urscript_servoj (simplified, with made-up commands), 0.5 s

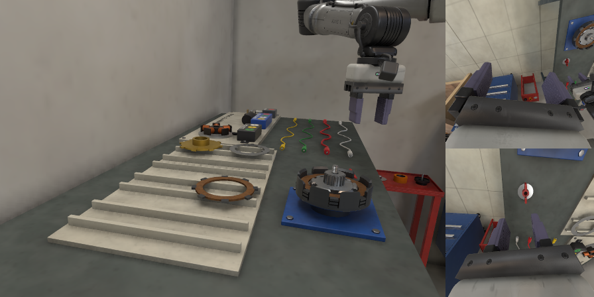R joints 61 85 -77 136 76 -80 15, 319 -371 144, 0 0 -100, 60 -80 0, 42. L joints 98 10 -82 98 100 -98 89, 446 -50 341, 0 0 -100, 0 -100 0, 94. Torso joints 305. Base. Camera 1004 -195 249, -75 -61 -27, -64 77 2
right: servoj([1.0596, 1.4834, -1.3497, 2.3746, 1.3313, -1.4032, 0.2578])
right: rq_move(142)
left: servoj([1.7172, 0.1785, -1.4284, 1.7083, 1.7387, -1.7164, 1.5538])
left: rq_move(0)
set_torso([0.305])
set_base([0.000, 0.000, 0.0000])

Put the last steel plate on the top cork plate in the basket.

right: servoj([1.0052, 1.6267, -1.3579, 2.1947, 1.3856, -1.2693, -0.2998])
